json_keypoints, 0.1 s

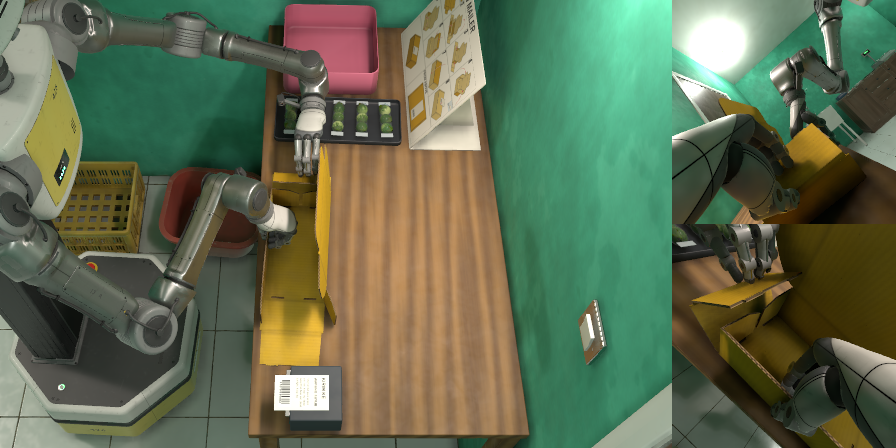R 529 16 838, -29 -1 -96, 94 20 -29, 0, tips 17 41 134, 23 56 134, 7 55 134, -11 51 130. L 603 183 887, 7 -69 -72, 6 72 -69, 26, tips 15 -29 134, 25 -72 135, 7 -72 136, -11 -72 131. Base. Camera 668 -899 2418, 1 52 -85, 100 4 4
{"right": {"points": [564.0, 17.5, 953.3, 519.8, 13.9, 841.3, 538.5, 18.0, 835.6], "thumb": [17.0, 41.0, 133.5], "index": [23.2, 56.3, 133.8], "middle": [6.9, 54.6, 133.8], "ring": [-11.1, 50.6, 130.1]}, "left": {"points": [594.9, 265.9, 973.3, 604.8, 199.3, 871.3, 602.1, 165.9, 903.4], "thumb": [15.1, -29.4, 134.5], "index": [25.2, -72.1, 135.4], "middle": [6.5, -72.0, 135.7], "ring": [-10.9, -72.1, 131.4]}, "base": [0.0, 0.0, 0.000]}

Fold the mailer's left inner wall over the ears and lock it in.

{"right": {"points": [563.7, 18.1, 948.2, 518.7, 14.2, 836.5, 537.4, 18.3, 830.7], "thumb": [25.1, 69.1, 121.3], "index": [21.5, 42.0, 126.9], "middle": [6.1, 47.9, 130.1], "ring": [-11.0, 50.3, 130.0]}, "left": {"points": [594.3, 237.9, 967.7, 604.3, 172.1, 865.2, 601.6, 138.5, 897.0], "thumb": [15.3, -29.4, 134.5], "ring": [-10.9, -72.7, 131.5]}, "base": [0.0, 0.1, 0.000]}
